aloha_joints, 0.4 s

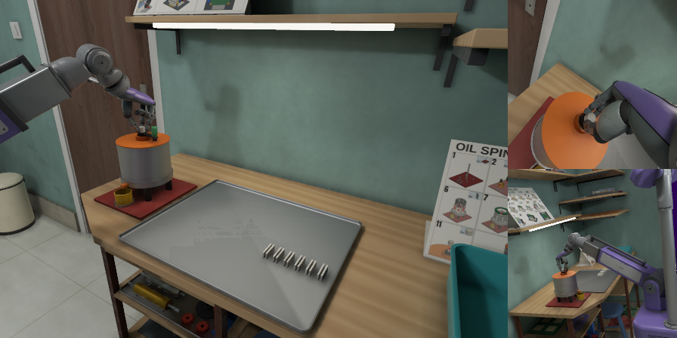R joints 10 115 92 7 -78 -8, 675 -75 229, 2 2 -100, 100 -1 2, 9, tips 15 36 121, 25 58 122, 6 61 123, -8 29 64, -17 31 57. Torso joints 483. Base. Camera 138 -869 484, 76 52 -39, 58 -81 3
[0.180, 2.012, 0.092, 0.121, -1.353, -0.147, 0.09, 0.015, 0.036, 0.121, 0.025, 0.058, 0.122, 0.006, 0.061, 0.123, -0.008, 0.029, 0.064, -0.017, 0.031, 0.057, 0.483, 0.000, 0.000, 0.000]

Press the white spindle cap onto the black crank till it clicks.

[0.180, 2.002, 0.089, 0.121, -1.346, -0.148, 0.00, 0.017, 0.059, 0.111, 0.022, 0.048, 0.118, 0.006, 0.047, 0.117, -0.008, 0.029, 0.063, -0.017, 0.031, 0.057, 0.482, 0.000, 0.000, 0.000]
